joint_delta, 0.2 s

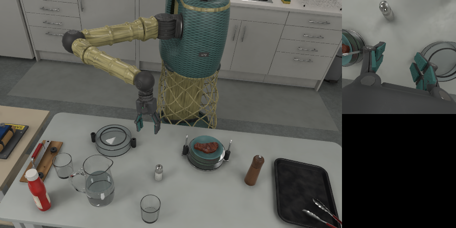R joints 92 72 88 118 84 78 74, 679 -369 173, 22 7 -97, -44 -88 -16, 74. Torso joints 569. Base. Camera 1621 -478 1071, -74 16 -65, 16 99 7

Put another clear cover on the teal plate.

R514502473480505613402500 T499 B500500500
